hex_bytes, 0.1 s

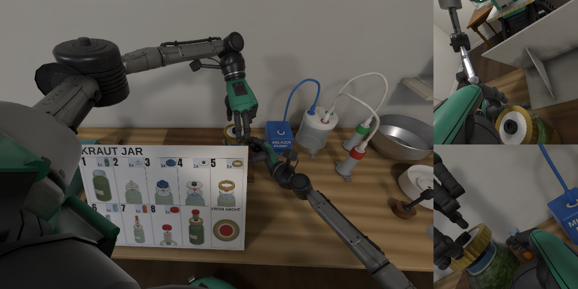R 63 464 419, -90 26 34, 35 -1 94, 96, tips 15 -12 123, 21 106 124, 4 106 125, -13 107 121, -28 104 102. L 44 371 430, 0 100 0, -29 0 96, 86, tips 15 3 124, 24 -97 126, 6 -99 126, -10 -40 66, -22 -39 59. Base. Head 30 42. Camera 576, -2 72 69, 100 3 0

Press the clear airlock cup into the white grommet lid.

8067FE7177F97E07F90008008008008008008008008008008008008008008008007E881C74C7FD7FB75E5158017E08027FF81B80280081D800800800800800800800800800800800800
